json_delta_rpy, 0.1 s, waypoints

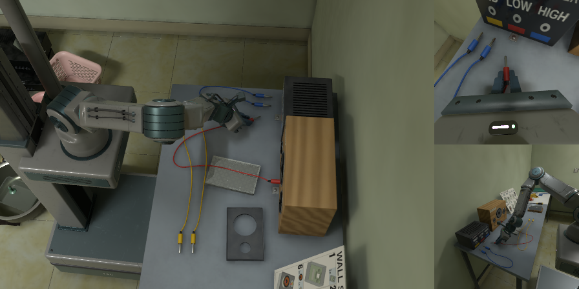R 561 176 816, 56 33 -76, 51 -86 1, 12. Camera 602 -754 2252, -8 50 -86, 99 11 -3

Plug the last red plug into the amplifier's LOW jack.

{"arm": {"position": {"x": 1.5, "y": 7.1, "z": 60.6}, "rotation": {"roll": 0.1, "pitch": 0.0, "yaw": -14.3}, "grip": 0.00}}
